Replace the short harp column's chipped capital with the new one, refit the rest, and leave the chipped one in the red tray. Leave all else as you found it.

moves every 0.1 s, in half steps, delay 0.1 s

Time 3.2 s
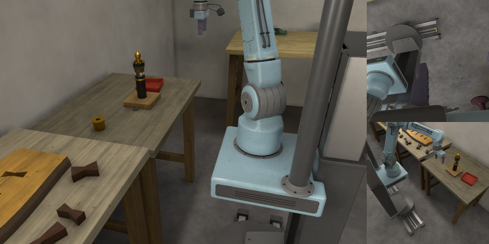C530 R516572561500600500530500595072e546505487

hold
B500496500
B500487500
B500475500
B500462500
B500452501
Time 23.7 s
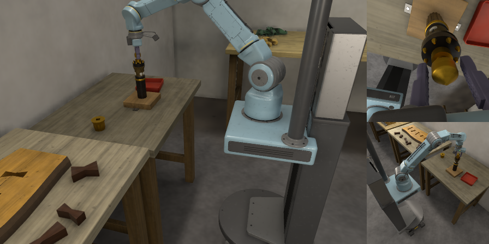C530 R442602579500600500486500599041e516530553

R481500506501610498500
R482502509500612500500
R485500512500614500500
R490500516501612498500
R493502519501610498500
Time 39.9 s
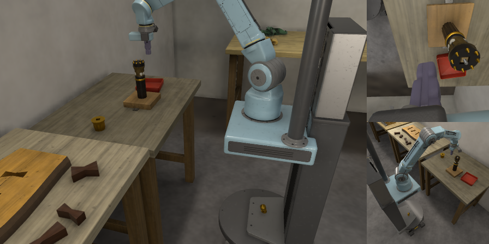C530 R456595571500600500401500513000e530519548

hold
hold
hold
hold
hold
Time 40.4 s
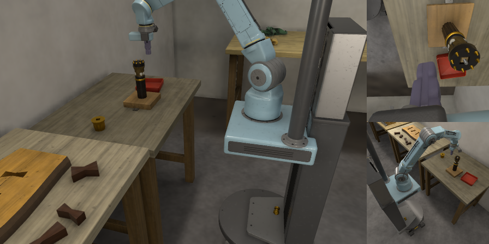C530 R456595571500600500401500513000e530519549

R513498500500536500540
R525496500500572500540
R530494498500584500540
R530494498500588500540
R532494499501590498540
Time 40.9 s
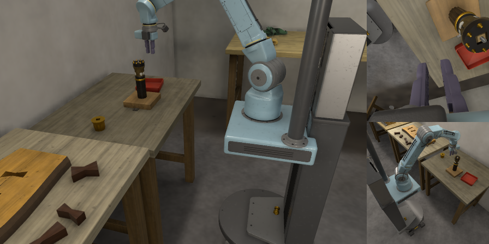C530 R461594570500600500420500560024e533516545

R532492499501592498540
R530494500500590500527
R530494500500592500500
R530494498500590500500
R530494498501590498500
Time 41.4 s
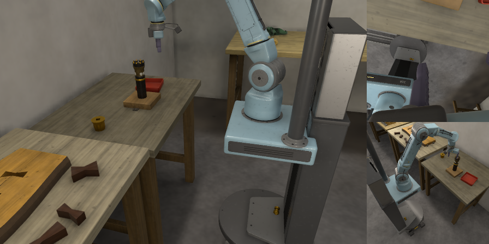C530 R470592570500600500494500600072e537511537

R530494500501584498500
R525496500500574500500
R515498499500544500500
hold
hold
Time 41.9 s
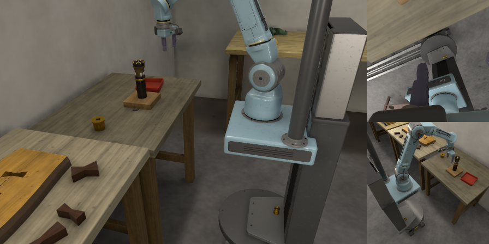C530 R476591570500600500553500585072e540508532

E502502
R500500500500500500500 E518514
E547537
E581564
E608586
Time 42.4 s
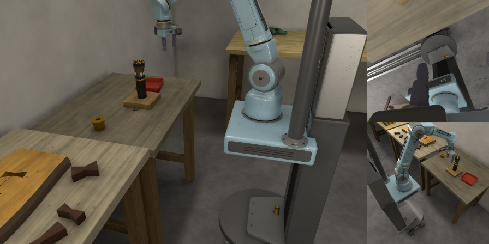C530 R476591570500600500553500585072e540508532

E622596
E617592
E594574
E559547
hold
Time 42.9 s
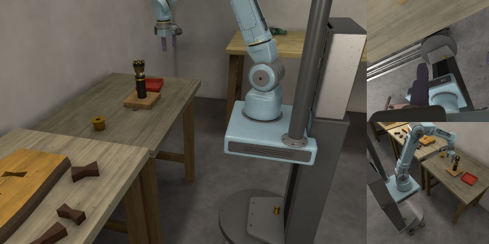C530 R476591570500600500553500585072e540508532

hold
hold
hold
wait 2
R513500498494498488500
R527502495488494477500
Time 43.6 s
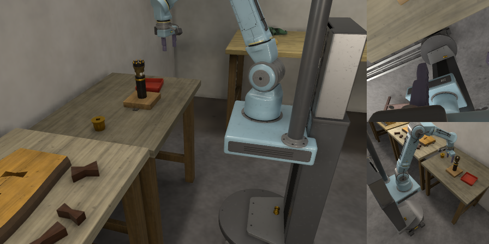C530 R476591570500600500553500585072e540508532

R533504495486492471500
R536504491486492471500
R534502492485492470500
R537502493485492470500
R535502494485492470500
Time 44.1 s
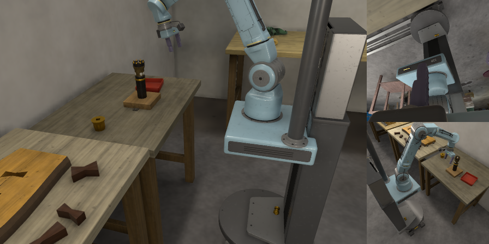C530 R485592568525596488547498588072e536511535

R535500494485494470500
R535502494485492470500
R535502494485492470500
R532500493486494471500
R527500495487494475500
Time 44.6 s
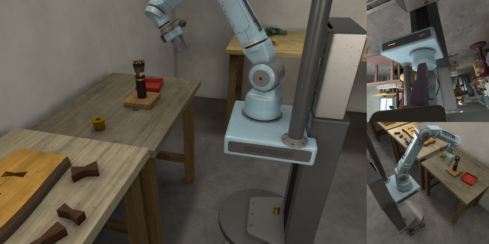C530 R494592566552582478540499592072e530515539

R517500498493496486500
hold
hold
hold
R488502511499494507500
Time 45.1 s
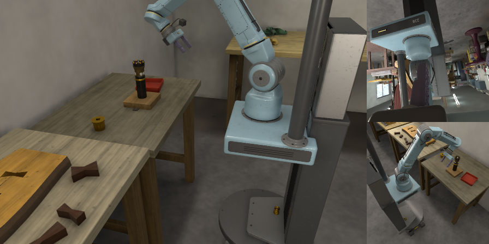C530 R498592566562575475538500593072e528516541

R475502522501488515500
R464502531502484521500
R458502537501480524500
R455504540502478526500
R455504540503478528500
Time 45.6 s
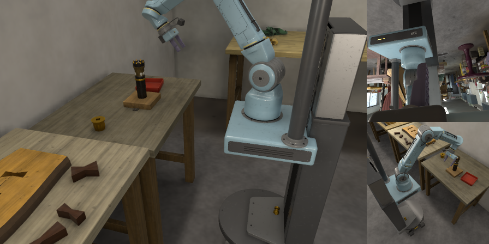C530 R491592572553583482526504597072e527517542

R455502540504480530500
R455502539503480528500
R455502539502480526500
R453502540503480528500
R455502539503480528500
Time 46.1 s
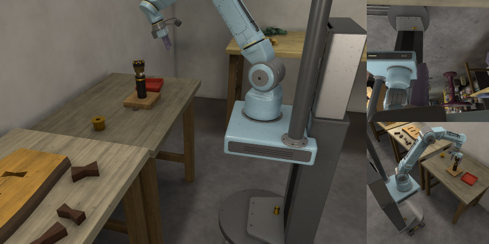C530 R478593583533594493505506600072e527519546

R455502539501478529500
R454502537501478529500e508510529
R455500536503480528500
R463500532503484523500
R471500523502488517500
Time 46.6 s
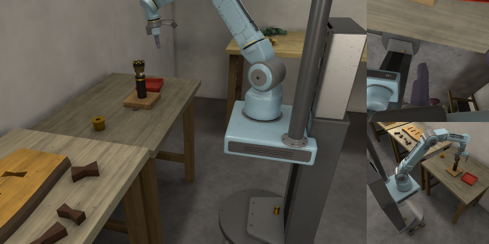C530 R466593594508600499483502599072e529522553

R484500513500494509500
hold
hold
hold
R515506499500502500500
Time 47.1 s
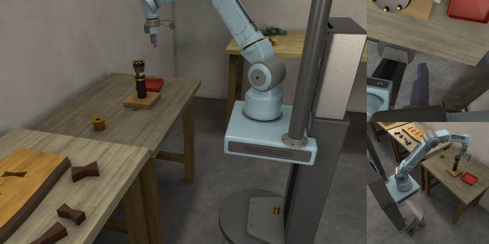C530 R462593597500600500478500597072e529523555

R533512499500506500500
R556518501500512500500
R572524500500516500500
R585532500500518500500
R589536500500518500500
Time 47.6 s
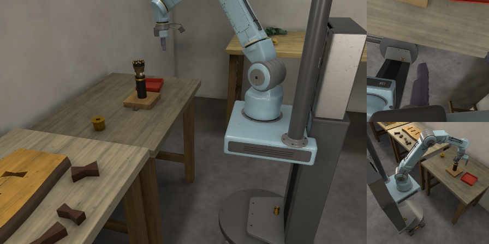C530 R475598597500600500487500599072e536518553

R589540500500520500500
R587542499500520500500
R587546499500520500500
R588550501500520500500
R583554501500518500500
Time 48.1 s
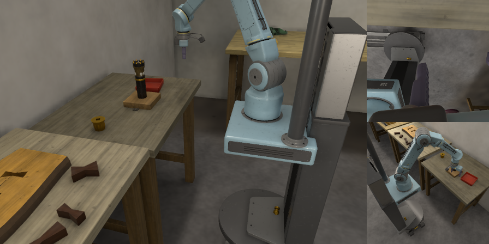C530 R500610596500600500506500600072e547512550

R578556499500518500500
R578562499499520498500
R574564501499520498500
R570570501502520499500
R565570501502518499500
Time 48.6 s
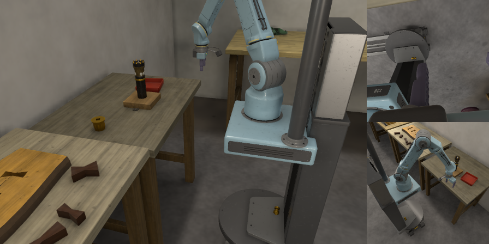C530 R521627597500600500525500597072e552513554

R558568500500516500500
R549564500500516500500
R534548501500512500500
R521532501500508500500
R509516500
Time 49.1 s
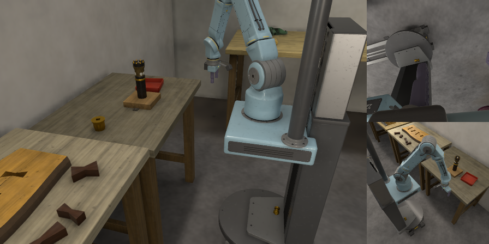C530 R534644597500600500538500593072e552519565

R502504499
hold
hold
R492502493500536500500
R486502485500574500500
R481504480499588498500
